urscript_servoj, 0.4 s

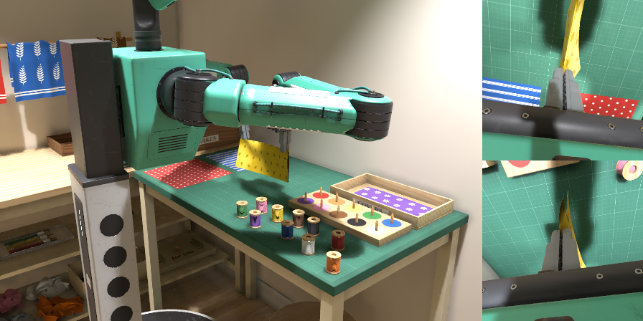R joints 83 44 -84 130 -96 86 -10, 434 -119 975, 6 13 -99, -99 -9 -7, 2. L joints 87 40 -89 132 -97 83 7, 416 89 972, 7 -15 -99, -99 -9 -6, 2. Torso joints 631. Base. Camera -410 -1254 1395, 49 81 -31, 85 -52 -2
servoj([1.4564, 0.7668, -1.4745, 2.2702, -1.6790, 1.4971, -0.1695]) # right
rq_move(251) # right
servoj([1.5170, 0.6925, -1.5527, 2.3002, -1.6949, 1.4430, 0.1295]) # left
rq_move(251) # left
set_torso([0.631])
set_base([0.000, 0.000, 0.0000])

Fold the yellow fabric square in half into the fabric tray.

servoj([1.4586, 0.7686, -1.4727, 2.2647, -1.6777, 1.4989, -0.1758]) # right
rq_move(255) # right
servoj([1.5179, 0.6888, -1.5512, 2.2947, -1.6948, 1.4439, 0.1273]) # left
rq_move(255) # left
set_base([0.000, 0.000, 0.0002])
